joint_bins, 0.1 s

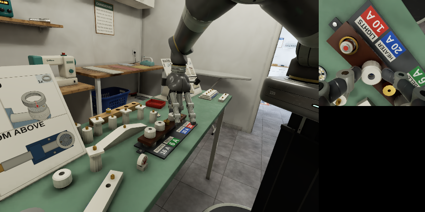R joints -20 74 -78 126 60 85 144, 372 -283 73, 0 0 -100, 4 100 0, 33, tips 0 -30 176, 30 126 156, 0 26 178, -30 126 155. Torso joints 840. Base. Camera 637 325 340, -29 -89 -34, -96 28 7

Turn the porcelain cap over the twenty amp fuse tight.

128 128 128 128 128 128 128 55 128 125 129 128 128 128 128 133 129 128 128 128 128 128 128 128
